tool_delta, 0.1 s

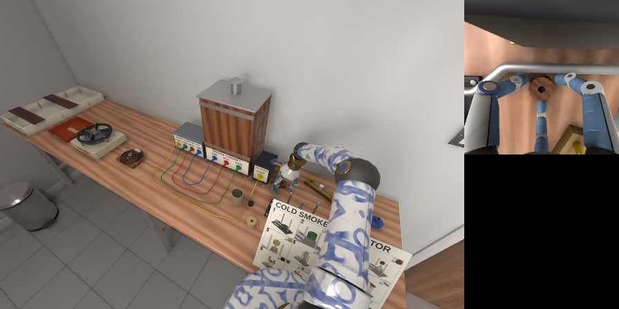R 255 789 625, -15 98 12, 83 6 56, 50, tips 0 -33 147, 29 16 147, -29 16 146. Base. Camera 1610, 0 69 73, 100 0 0

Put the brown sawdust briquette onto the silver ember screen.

R500500500500500500491t500505500i496498500m504498500 B500500500
